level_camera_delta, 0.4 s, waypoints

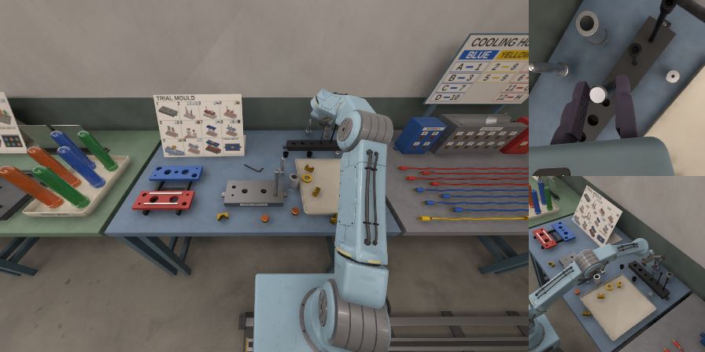R 321 464 782, 44 77 47, 72 1 -70, 30. Base. Head 0 47. Camera 616, 0 73 68, 100 0 0

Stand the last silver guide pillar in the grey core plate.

R498502506500501500487 B500500500 E499500
